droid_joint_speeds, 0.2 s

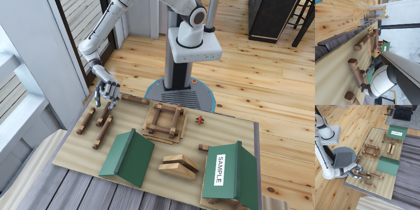R joints 70 47 87 -90 -83 9, 494 -517 70, 71 -29 -64, 38 93 -1, 23, tips 21 35 176, 22 98 178, 9 62 105, -14 57 94, -30 56 84. Torso joints 473. Base. Camera 1177 -322 872, -63 7 -77, 10 99 0

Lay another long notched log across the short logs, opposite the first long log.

[0.00, 0.01, 0.00, 0.00, 0.00, -0.01, 0.83, 0.000, 0.000, 0.000, 0.000, 0.000, 0.000, 0.000, 0.000, 0.000, 0.000, 0.000, 0.000, 0.000, 0.000, 0.000, 0.000, 0.000, 0.000, 0.00]
